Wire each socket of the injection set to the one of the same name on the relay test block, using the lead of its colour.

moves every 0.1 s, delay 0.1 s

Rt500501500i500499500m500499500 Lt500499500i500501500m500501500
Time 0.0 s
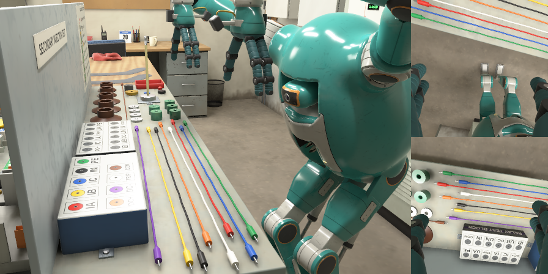C521 R484543515499600500542500409126t500425646i512574647m488574647e486499588 L520543440499600500458499591126t500575645i512426647m488426647e579499394

R499501502500503500500t500509500i500491500m500491500 L502501508505498500500t500491500i500509500m500509500
R498503505500507500500t500512500i500488500m500488500 L506504520513496500500t500488500i500512500m500512500
R497505509500511500500t500511500i500489500m500489500 L509503533523491500500t500489500i500511500m500511500
R496506512500515500500t500508499i500490499m500490499 L511499544532486499500t500492500i500511500m500511500
R495507513500518500500t500506500i500489500m500489500 L511491548537482497500t500493500i500511500m500511500
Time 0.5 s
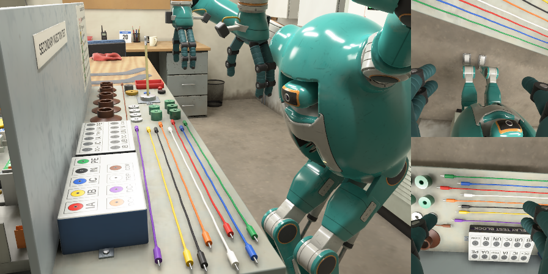C521 R483544518499600500531500405106t500438646i512561647m488561647e486500590 L523544451498597525449478583107t500563646i512439647m488439647e581502391

R495508513501518500500t500506500i500489500m500489500 L508483544538480495500t500494500i500511500m500511500
R495507513501518500500t500506500i500488500m500488500 L502476537537478493500t500494500i500511500m500511500e524510491
R495507512500517500500t500507500i500489500m500489500 L496471530536476491500t500494500i500511500m500511500
R495507512500517500500t500508500i500489500m500489500 L490467522535475490500t500493500i500511500m500511500
R495506512500516499500t500508500i500488500m500488500 L486466514533475489500t500492500i500511500m500511500
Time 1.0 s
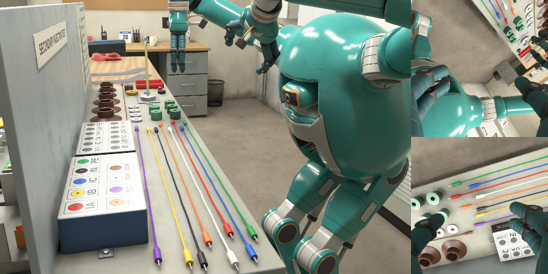C521 R480549525499600500498500400080t500447646i512544647m488544647e488502597 L524532473486562577420446528081t500553646i512455647m488455647e593508386

R495506512500516499500t500509500i500488500m500488500e505500511 L481466504532475488500t500491500i500512500m500512500
R495507512501516500500t500509500i500488500m500488500 L476466496532475487500t500491500i500512500m500512500
R496507512501516500500t500509500i500488500m500488500 L473468488531474486500t500491500i500512500m500512500
R496507512500515500500t500511500i500487500m500487500 L470473482530474485500t500491500i500513500m500513500
R495506511500516500500t500512500i500487500m500487500 L468477475530474485500t500489500i500513500m500513500
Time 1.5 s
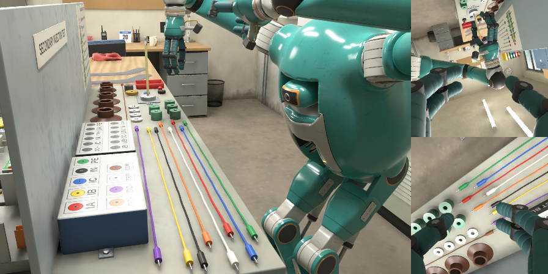C521 R478552531501600501468501405050t500460646i512527647m488527647e490503603 L512513471454518587413472460051t500540646i512472647m488472647e602512384

R495506511500516500500t500512500i500494500m500494500 L468482469529475485500t500488500i500506500m500506500
R495506511500516500500t500513500i500495500m500495500 L468487463529474483500t500487499i500506499m500506499
R496506512500515500500t500513500 L468492459529474482500t500487499
R496506512501515500500t500505498i500494498m500494498 L470500457528475482500t500495499i500505499m500505499
R495507512501516500500t500513495i500488496m500488496 L472507455528475481500t500487495i500513496m500513496
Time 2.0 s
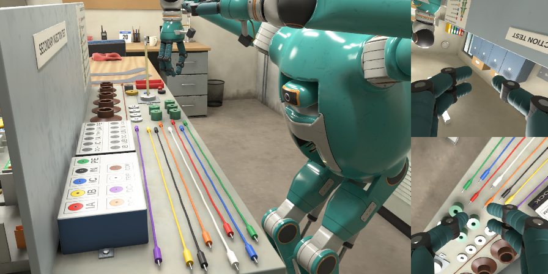C521 R475555537501600501442501419021t500479646i512517647m488517647e493505608 L493505452420497560442530424023t500523645i512483646m488483646e607513383

R495507512500516500500t500504499i500497499m500497499 L476514455528474480500t500497500i500501500m500501500
R496507512500516500500t500510497i500495498m500495498 L480519457527475480500t500490497i500506498m500506498
R496507512500517500500t500497502i500507502m500507502 L484526460526475479500t500502502i500494502m500494502
R495507512500517500500t500497502i500506502m500506502 L487533462526475477500t500501502
R495506512500516500500 L493538467525476476500
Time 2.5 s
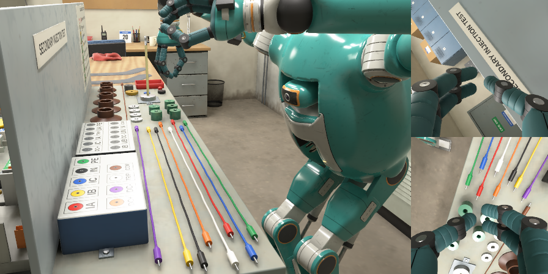C521 R473559544501600501419501441009t500486644i512512645m488512645e495507613 L481516428403512519498579439010t500515644i512488645m488488645e607509385

R495506511501515499500 L499542473525476475500
R497504508501510500500 L505544481524477474500
R499502504500505500500 L510546486523477473500
L517545494521478471500
L523544502520479469500
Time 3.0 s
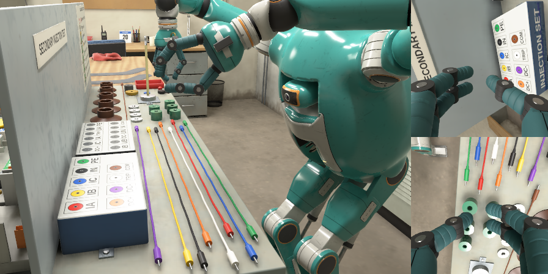C521 R471561548502600501410502457016t500483645i512516647m488516647e497509617 L484540415417555493556582490016t500517646i512484646m488484646e600506386

L530540510518480467500
L536534516516482465500e477489508
L540526520514484463500e475488510
L542518523512485461500e471489512
Re501497499 L523511527509488467500
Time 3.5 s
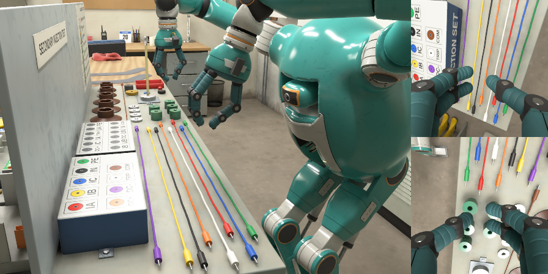C521 R471562548502600501410502457016t500483645i512516647m488516647e497509617 L504560423470595496589529534016t500517646i512484646m488484646e589502389

L492506532505490476500
L460505534502491486500
R499501500 L436505533501492494500
L429506530500493499500e436508548
L434505527500494501500e445509551
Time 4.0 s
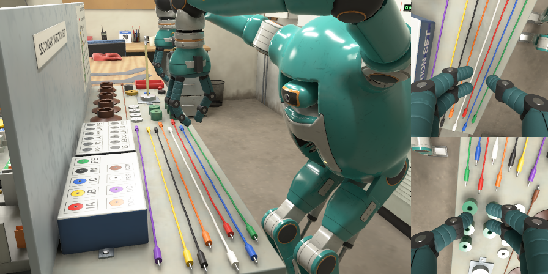C521 R471562548502600501410502457016t500483645i512516647m488516647e498508617 L489563440503600501586497551016t500517646i512484646m488484646e559501404

L439504524500495501500
L447503520499496501500
L459503515499497502500
L478501508
hold
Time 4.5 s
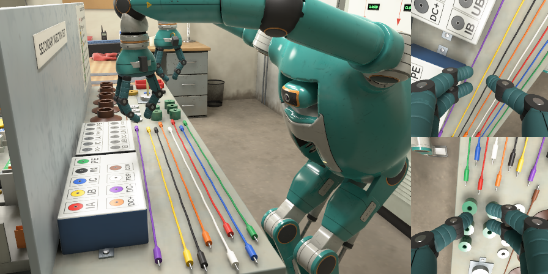C521 R471562548502600501410502457016t500483645i512516647m488516647e498508617 L462565452503600501582497558016t500517646i512484646m488484646e535509431

hold
hold
hold
hold
B500498496
B500492485
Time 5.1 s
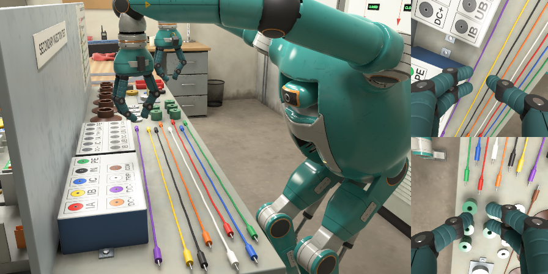C521 R471561548502600501410502457016t500483645i512516647m488516647e498508617 L462565451501600501582498557016t500517646i512484646m488484646e534509433

B500485471
B500478458
B500472447
B500468440
B500467438
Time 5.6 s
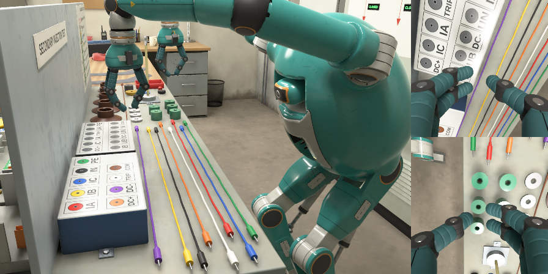C521 R471561571502600501405502468016t500483645i512516647m488516647e506508637 L450565477501600501588498547016t500517646i512484646m488484646e520509450

B499468440
B499471444
B499475451
B500481463
B500488476
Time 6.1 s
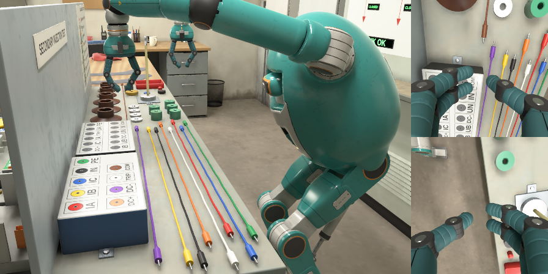C521 R479562614502600500401502490016t500483645i512516647m488516647e527508670 L438565526502600500596498527016t500517646i512484646m488484646e500509485

hold
R500499498
hold
hold
hold
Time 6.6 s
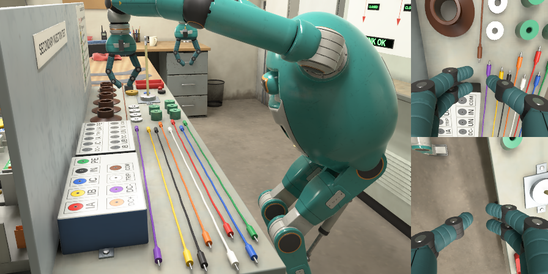C521 R482561621502600500400502494016t500483645i512516647m488516647e532508676 L437565535502600500597498523016t500517646i512484646m488484646e497509492

hold
hold
hold
L500523502
L500546504
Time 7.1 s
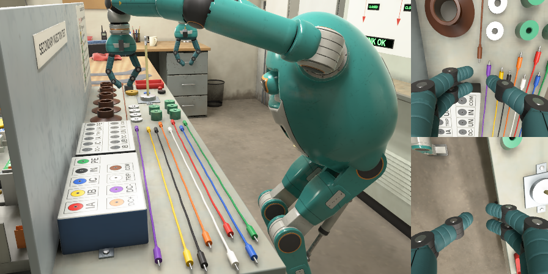C521 R481561622502600500400502494016t500483645i512516647m488516647e531508676 L437566536501600501597499523016t500517646i512484646m488484646e497509492

L499557504
L499551504e495523501
L500531503
hold
hold
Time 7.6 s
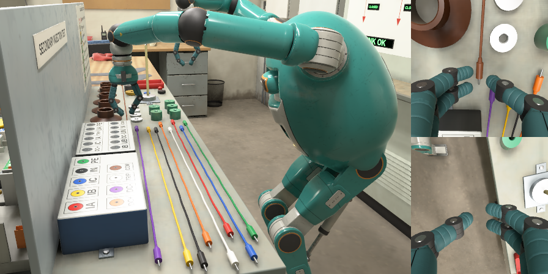C521 R481561622502600500400502494016t500483645i512516647m488516647e532508676 L437589538502600500597498523016t500517646i512484646m488484646e494520491

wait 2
L500500500
L500504499t500497499i500501500m500501500
L500511498t500494498i500504499m500504499
L501516498t500498500i500501500m500501500
L501516499t500501500
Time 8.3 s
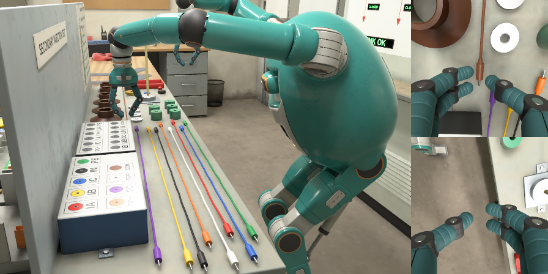C521 R481561622502600500400502494016t500483645i512516647m488516647e532508676 L437591537502600500597498523013t500515645i512485646m488485646e494522491

L500513499t500503501
L500510500
L500507500
L500505500
L500504500
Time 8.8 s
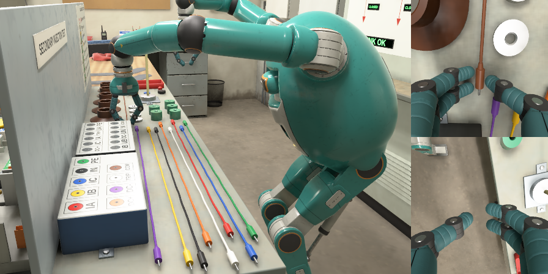C521 R481561622502600500400502494016t500483645i512516647m488516647e532508676 L437597537502600500597498523013t500516645i512486646m488486646e494525490

L500504500
hold
L500504500
hold
hold
Lt500495500i500504500m500504500
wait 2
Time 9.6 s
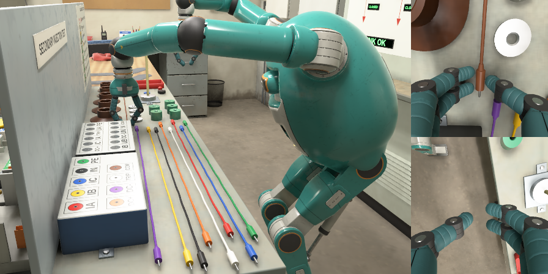C521 R482561622502600500400502494016t500483645i512516647m488516647e532508676 L437598537501600501597498523012t500516645i512486646m488486646e493526490

Lt500499500i500499500m500499500
Lt500496498i500502499m500502499
hold
L499502500i500503499m500503499
L500499500
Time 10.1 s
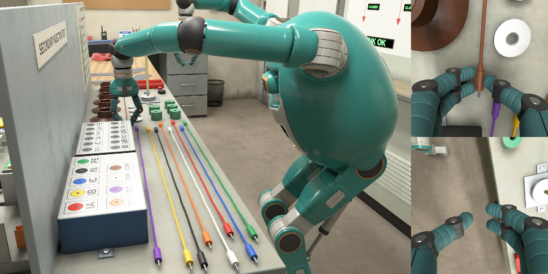C521 R482561622502600500400502494016t500483645i512516647m488516647e532508676 L437598537502600501597498523008t500513645i512488646m488488646e493526490

L500496501
L500492501
L500493501
L500496500
hold
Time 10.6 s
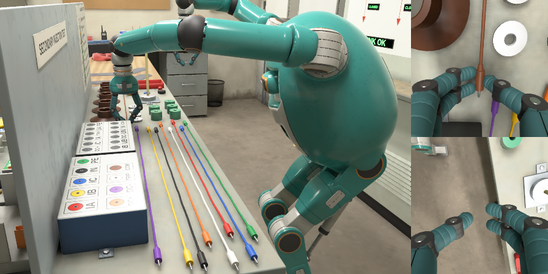C521 R481561622502600500400502494016t500483645i512516647m488516647e532508676 L437596537502600500597498523008t500513645i512488646m488488646e494525490

hold
hold
hold
hold
hold
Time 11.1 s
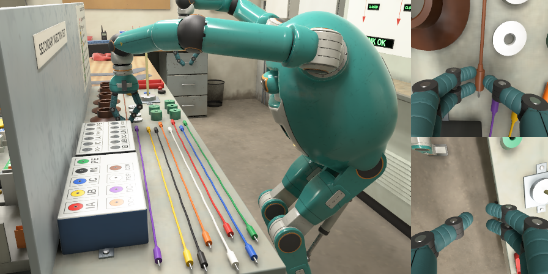C521 R481561622502600500400502494016t500483645i512516647m488516647e532508676 L437595537502600500597498523008t500513645i512488646m488488646e494525491

hold
hold
hold
hold
hold
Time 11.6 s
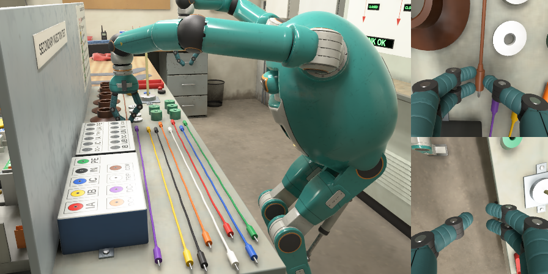C521 R481561622502600500400502494016t500483645i512516647m488516647e532508676 L437595537502600500597498523008t500513645i512488646m488488646e494525491

hold
hold
hold
hold
hold
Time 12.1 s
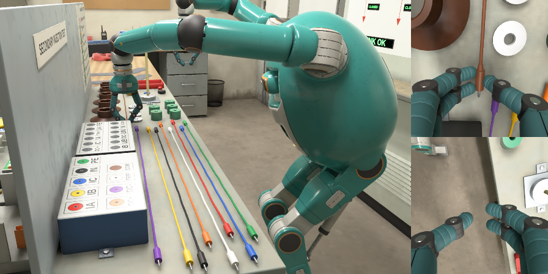C521 R481561622502600500400502494016t500483645i512516647m488516647e532508676 L437595537502600500597498523008t500513645i512488646m488488646e494525491

hold
hold
hold
hold
hold
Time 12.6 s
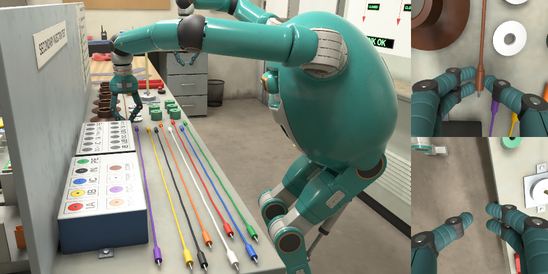C521 R481561622502600500400502494016t500483645i512516647m488516647e532508676 L437595537502600500597498523008t500513645i512488646m488488646e494525491

hold
hold
hold
hold
hold
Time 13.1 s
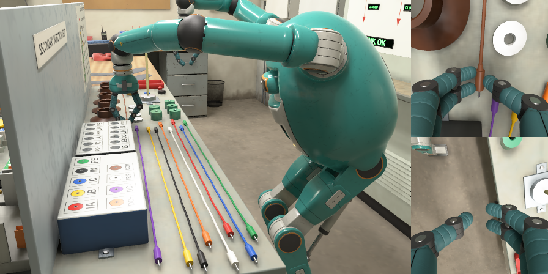C521 R481561622502600500400502494016t500483645i512516647m488516647e532508676 L437595537502600500597498523008t500513645i512488646m488488646e494525491

hold
L501491496
L502480492e501485493
L503469485e503478486
L505465478e506477478
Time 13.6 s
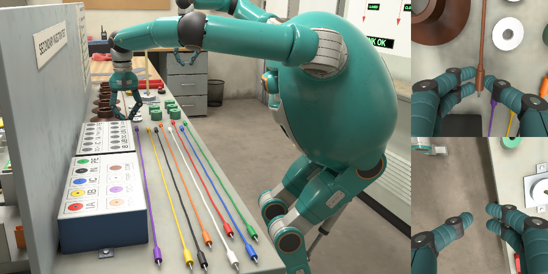C521 R481561622502600500400502494016t500483645i512516647m488516647e531508676 L437591535502600501597498523008t500513645i512488646m488488646e494521489

L507471468e508480468
L510482460500501499500e510485462
L511490455500502499500e512488460
L511494454500503500500
L511496454500503500500
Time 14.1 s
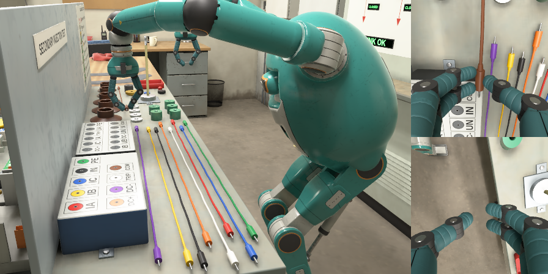C521 R481561622502600500400502494016t500483645i512516647m488516647e532508676 L441579517502600500598498522008t500513645i512488646m488488646e499512471

L511497454500503499500
L511497454500503499500
L510497455e518497469
L508497464500502500500e516495477
L506497474
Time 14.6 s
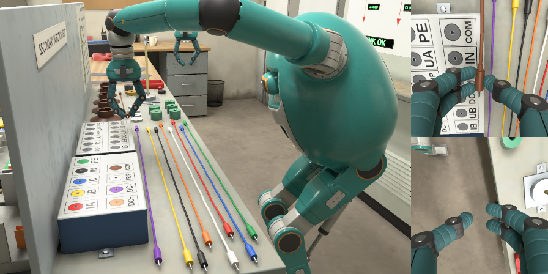C521 R481561622502600500400502494016t500483645i512516647m488516647e532508676 L447577492502600501599498516008t500513645i512488646m488488646e508510451

L504499486
hold
hold
hold
hold
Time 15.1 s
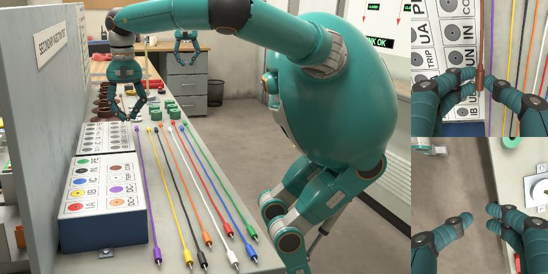C521 R481561622502600500400502494016t500483645i512516647m488516647e531508676 L449576485502600501599498515008t500513645i512488646m488488646e512509446

B500501500
B499504501
B498508503
B498513505
B497517506
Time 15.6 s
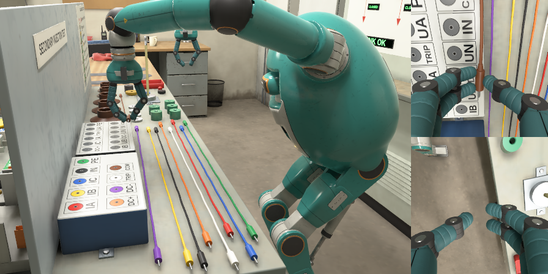C521 R482561619502600500400502493016t500483645i512516647m488516647e532508674 L450576483502600500599498516008t500513645i512488646m488488646e512509445

B497521507
B496524509
B495528510
B494531511
B494532511
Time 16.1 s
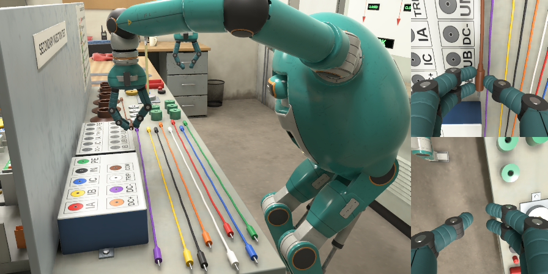C521 R483562603502600500401502490016t500483645i512516647m488516647e531508660 L455576465502600500598498519008t500513645i512488646m488488646e518509430

B494534512
B494536513
B493538513
B493538513
B493538513
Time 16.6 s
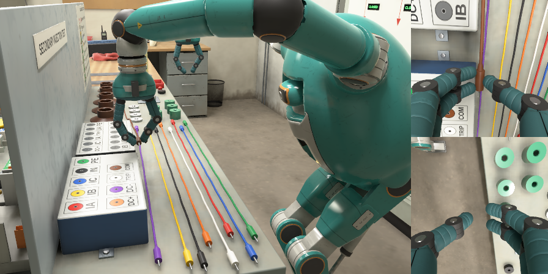C521 R485561578502600500401502485016t500483645i512516647m488516647e530508638 L464576440502600501597498524008t500513645i512488646m488488646e529509408

B493537514
B494536513
B494535512
B494534512
B494531511
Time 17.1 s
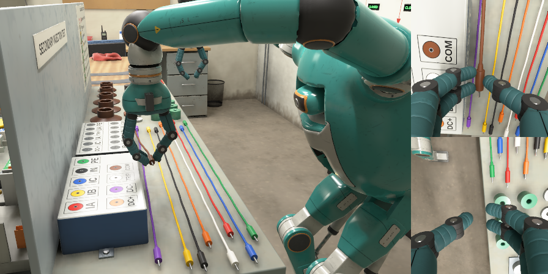C521 R489561553502600500402502481016t500483645i512516647m488516647e531508615 L475576414502600501596498528008t500513645i512488646m488488646e541509386

B495528510
B496524508
B496521507
B497518506
B498513505
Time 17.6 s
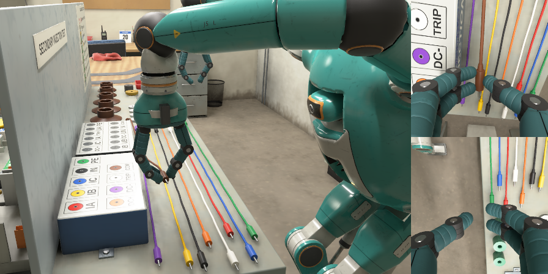C521 R492561536502600500403502477016t500483645i512516647m488516647e533508599 L483576396502600501595498531008t500513645i512488646m488488646e551509370

B499509504
B499505502
hold
hold
hold
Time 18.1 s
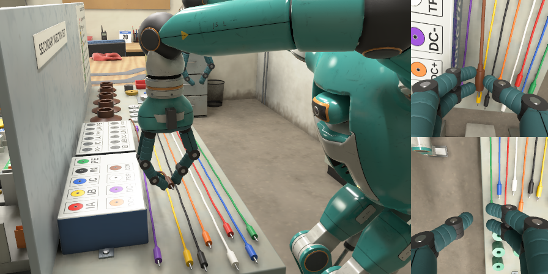C521 R493561532502600500403502476016t500483645i512516647m488516647e533508594 L485576392502600501595498532008t500513645i512488646m488488646e554509365

hold
hold
hold
hold
hold
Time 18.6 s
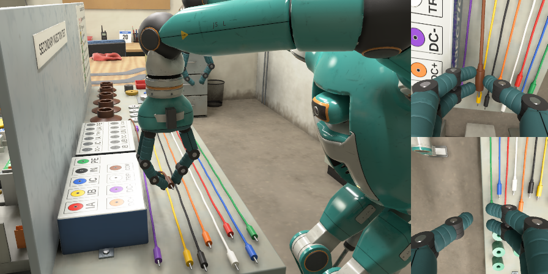C521 R493561532502600500403502476016t500483645i512516647m488516647e533508594 L485576392502600501595498532008t500513645i512488646m488488646e554509365

hold
hold
L503505498
L507511495500501500500
L511517491500502500500
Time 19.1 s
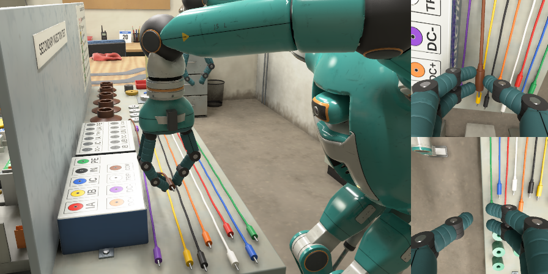C521 R493561532502600500403502476016t500483645i512516647m488516647e533508594 L486577392502600501595498532008t500513645i512488646m488488646e554509364

L512521487500502500500
L509521482500503500500
L504518478
L501512480500502500500
L499508485t500497500i500504499m500503499
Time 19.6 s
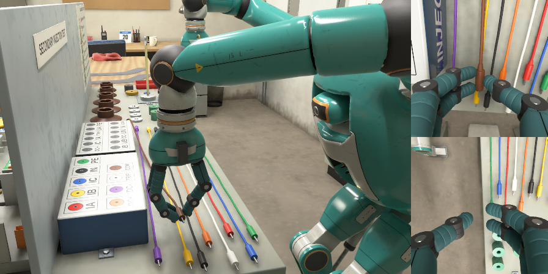C521 R493561532502600500403502476016t500483645i512516647m488516647e533508594 L490587383502600501596498528008t500513645i512488646m488488646e558514359

L499504492
hold
hold
hold
hold
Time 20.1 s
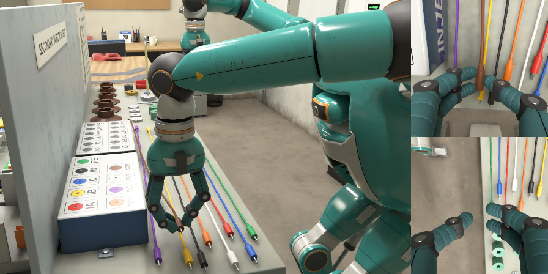C521 R493561532502600500403502476016t500483645i512516647m488516647e533508594 L490589380502600501596498527008t500513646i512489646m488488646e559515358

Lt500496498m500504499
hold
hold
R489503498
R476506496
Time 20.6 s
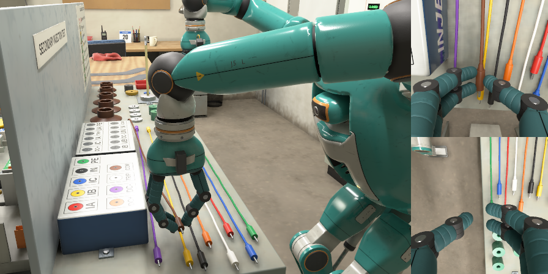C521 R493561532502600500403502476016t500483645i512516647m488516647e533508594 L490589380502600501596498527007t500513646i512489646m488489646e559515358

R462509493
R453511491
R449512491
R448512491e473503469
R448512490e473505466
